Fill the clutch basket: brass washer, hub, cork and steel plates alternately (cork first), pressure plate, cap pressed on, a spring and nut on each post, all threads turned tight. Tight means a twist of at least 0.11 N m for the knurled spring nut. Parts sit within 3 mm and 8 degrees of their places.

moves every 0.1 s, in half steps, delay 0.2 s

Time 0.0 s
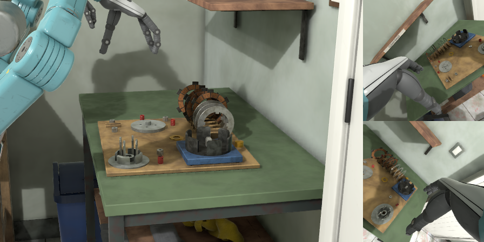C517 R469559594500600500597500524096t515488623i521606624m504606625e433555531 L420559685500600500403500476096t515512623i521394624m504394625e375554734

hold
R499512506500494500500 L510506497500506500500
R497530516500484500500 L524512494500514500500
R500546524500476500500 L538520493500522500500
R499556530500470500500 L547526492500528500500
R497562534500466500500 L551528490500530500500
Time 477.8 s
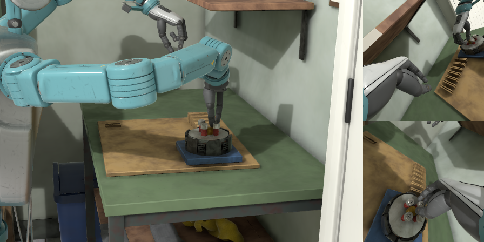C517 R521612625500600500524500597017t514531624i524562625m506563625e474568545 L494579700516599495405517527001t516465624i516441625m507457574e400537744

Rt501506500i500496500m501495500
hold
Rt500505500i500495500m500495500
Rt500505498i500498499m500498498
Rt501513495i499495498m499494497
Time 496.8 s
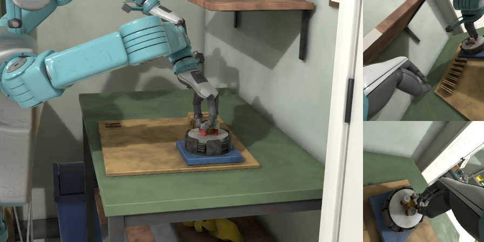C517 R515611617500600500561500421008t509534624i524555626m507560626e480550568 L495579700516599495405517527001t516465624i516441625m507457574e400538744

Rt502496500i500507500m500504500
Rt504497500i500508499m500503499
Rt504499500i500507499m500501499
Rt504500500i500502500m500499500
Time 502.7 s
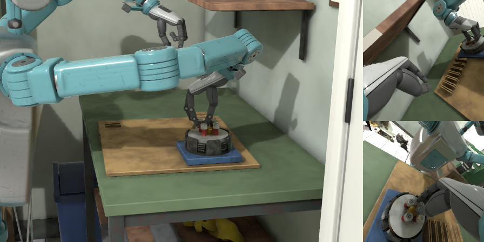C517 R513611623501600500403501523011t515534625i524557626m506561626e486567576 L494579700516599495405517527001t516465624i516441625m507457574e400538744

Rt501515495
Rm500491496
Ri498495498
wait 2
R498500502500526500500t501518493i499494498m500490496
R500500502500552500500t501520492i499493497m500489495
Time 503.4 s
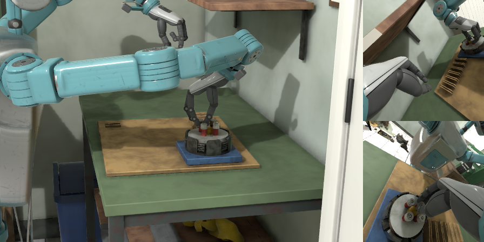C517 R513611623501600500403501523007t516536624i524556625m506560625e486567576 L495579700516599495405517527001t516465624i516441625m507457574e400538744

R500498500500564500500t502521492i498492497m500488495e487498441
R498498500500564500500
R498500500500564500500
R500500500502562500500i498493497e479496442
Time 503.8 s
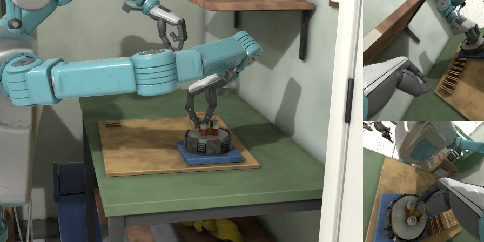C517 R513611623501600499414501552006t515537624i524555625m507561625e484568568 L494579700516599495405517527001t516465624i516441625m507457574e400538744

R500498502502562500500
R500500502500560500500
R500500502500538500500
Rt505521491i499495498m498486493
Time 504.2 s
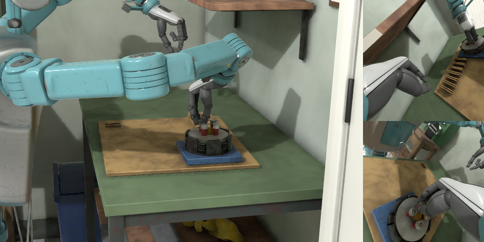C517 R513611623500600499442501581006t514537624i523554624m507561626e480567555 L494579700516599495405517527001t516465624i516441625m507457574e400537744

hold
Rt507522491
Rt505516494i499497499m499489495
Rt502505499i499499500m500496499
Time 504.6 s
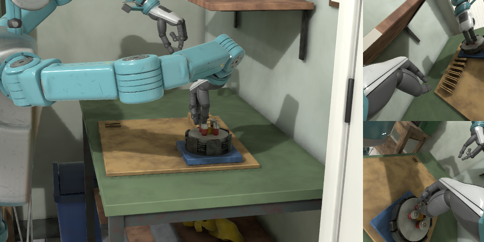C517 R512611623500600499462501592006t512536624i524553624m507561626e478567550 L494579700516599495405517527001t516465624i516441625m507457574e400538744

Rt500499500i500501500m501500500
Rt500499500i500501500m501501500
R502500500500500500500t500499500i500502500m500502500
Rt500498500i500502500m500503500
Rt500497500i500503500m500503500
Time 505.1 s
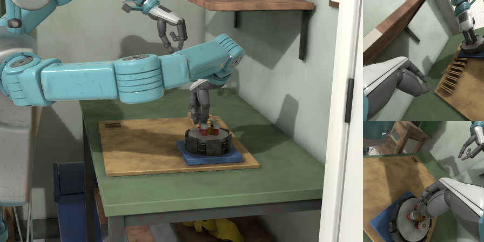C517 R512611624500600500462501592010t512534624i524556625m507562626e478567551 L494579700516599495405517527001t516465624i516441625m507457574e400537744

Rm500501500
hold
Rt499497500m500499500
hold
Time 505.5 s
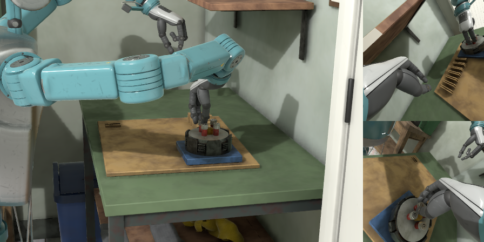C517 R513611624500600500462501592014t513533624i524559625m507565626e478567551 L494579700516599495405517527001t516465624i516441625m507457574e400537744

R502492500i500499500
R502484500
R500478500t499498500
R502478498500502500500i500499499
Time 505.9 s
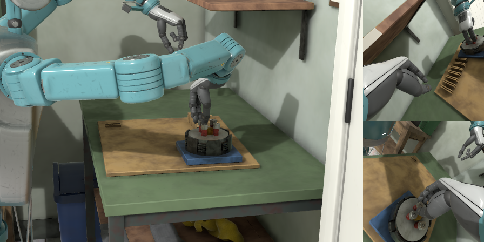C517 R513610624500600499462501592015t512531624i524559625m507564626e478567551 L495579700516599495405517527001t516465624i516441625m507457574e400537744

R513486491500510500500t501500500i500502500
R527496482500520500500t502501500i500504500
R536500477500526500500t503501500i500504501m500499499
R536502477500526500500i500503501
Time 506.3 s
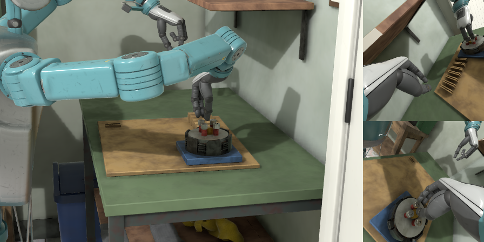C517 R515607622500600499467501594017t512530624i524559624m507564626e477566551 L494579700516599495405517527001t516465624i516441625m507457574e400537744

R529502482500520500500e495496492
R521500486500522500500e493492491
R511500493500552500500
R502500498498584500500
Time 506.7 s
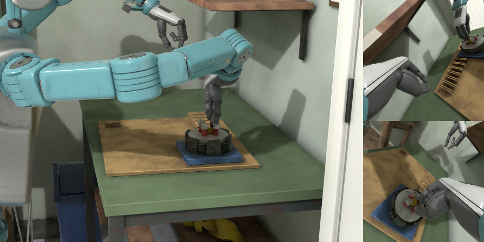C517 R522607618500600499484501599018t514531624i524563625m507563625e476566548 L495579700516599495405517527001t516465624i516441625m507457574e400538744

R498500500500596500500
R498500502500596500500
R496500502500596500500e481484484
R498498502500596500500
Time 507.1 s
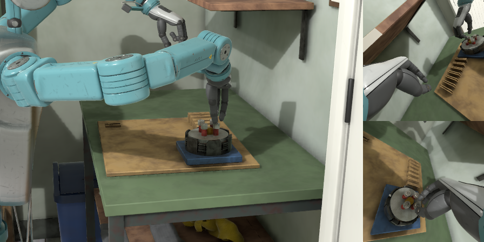C517 R522607617499600499542501591018t515531624i524563625m507563625e471565540 L494579700516599495405517527001t516465624i516441625m507457574e400537744

R500498502502598500500
R500498502502602498500e517468535
R500500502500606498500
R502500502500606500500e532456574
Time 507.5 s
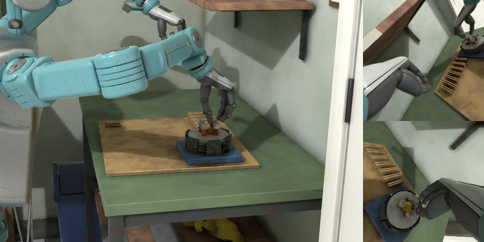C517 R522607617499600500591501540018t515531624i524563625m507563625e469561540 L494579700516599495405517527001t516465624i516441625m507457574e400538744

R502500502500580500500
hold
R500500498500508500500
hold
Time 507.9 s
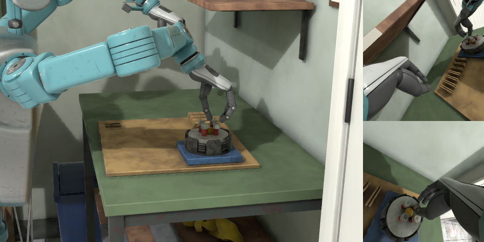C517 R522607618500600500597500478018t515531624i524563625m507563625e475553552 L495579700516599495405517527001t516465624i516441625m507457574e400538744

hold
R500502502t501499500
R498506502t501502500i500499500m500499500
R498510502498500500500t501506499i499497499m499498499
R498508500t500501500i500499500m499500500
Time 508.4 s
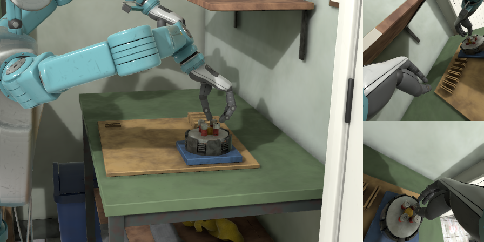C517 R522607618500600500597500477018t515531624i524563625m507563625e475553553 L494579700516599495405517527001t516465624i516441625m507457574e400538744

Ri500501500
R500508500m500501501
R502514500
R502516500
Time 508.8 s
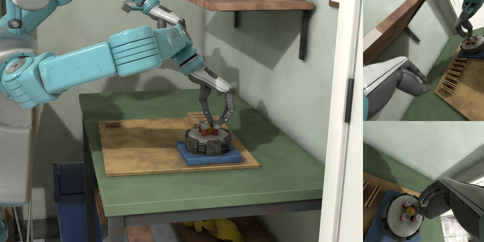C517 R522608618500600500597500477013t516533624i524561625m506562625e475554554 L495579700516599495405517527001t516465624i516441625m507457574e400538744

R500512500500502500500
hold
R500502500
hold
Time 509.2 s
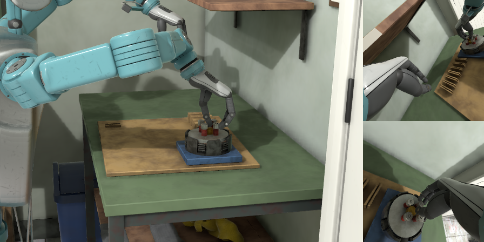C517 R522611618500600499597500477016t515532624i524563625m506563625e476555554 L495579700516599495405517527001t516465624i516441625m507457574e400538744

hold
Rt500502500i500498500m500497500
Rt500504500i500496500m500495500
Ri500495500m500495500
Rt500501500i500497500m500500499
Rt500506498i499497499m500496498
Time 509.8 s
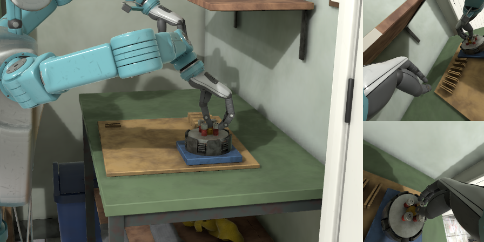C517 R522611618500600500597500476013t515533624i524561625m506561626e476555554 L494579700516599495405517527001t516465624i516441625m507457574e400538744

Rt501515495i498494497m500493496
Rm500492497
Ri499493497
Ri499493498
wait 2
R500498502500526500500
R500500502500552500500e514480549
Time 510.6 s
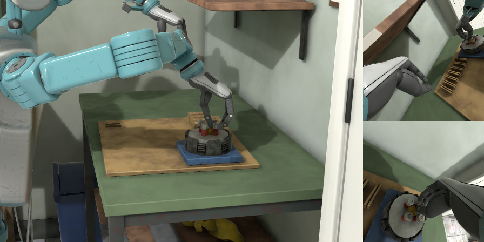C517 R522611618500600500597500476010t515535624i524560625m506559625e476555554 L495579700516599495405517527001t516465624i516441625m507457574e400538744

R500500504500562500500
R500498502500562500500t502515495m499491497
R500500502500562500500t504517494i499493498m499490496
R502500502500564500500t505519493i499492497m499489495
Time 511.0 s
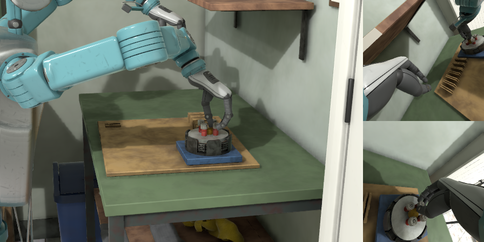C517 R522611618499600500582500443009t513536624i523558625m507560625e479552562 L495579700516599495405517527001t516465624i516441625m507457574e400538744

R502500502500564500500
R502498502500558500500t506519493i498492497e508498551
R500498502500536500500m500489495
hold
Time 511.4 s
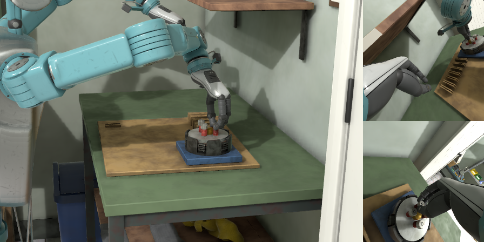C517 R522612618499600500547501412007t512537623i524557625m506559625e482553573 L494579700516599495405517527001t516465624i516441625m507457574e400538744

hold
hold
hold
Rt508518493
Rt504509497i499496499m500494498
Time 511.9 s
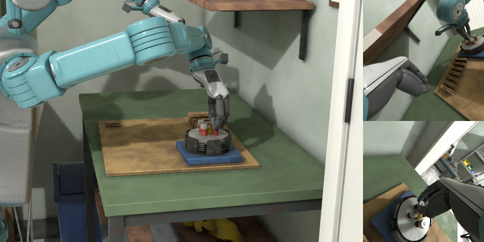C517 R522611618499600500538501408007t513537623i524558625m506559625e482552577 L495579700516599495405517527001t516465624i516441625m507457574e400538744

Rt499500500i500499500m500499500
Rt499499500i500501500m500501500
Rt500499500i500501500m500501500
R500500500t501498499i500502499m500502499
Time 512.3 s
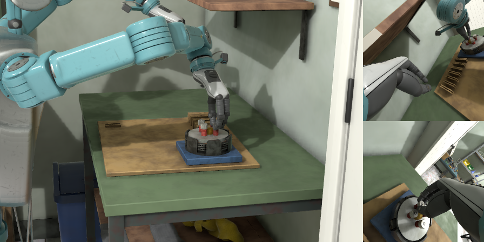C517 R522611618500600500538501408009t512535624i524558625m506561626e482552577 L494579700516599495405517527001t516465624i516441625m507457574e400538744

hold
Rt501498500i500501500
hold
Rt501498501
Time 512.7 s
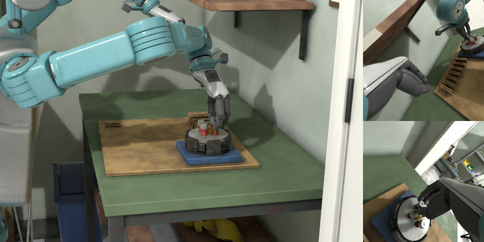C517 R522611618499600501538501408013t512534623i524561625m506563625e482552577 L494579700516599495405517527001t516465624i516441625m507457574e400538744

hold
R500494500t501497501
R498482500e492480503
R498478500500482500500e487472491
R498488498500448500500e485478463
R498498496500426500500t501500500i499501500
R498502498500418500500t501500500
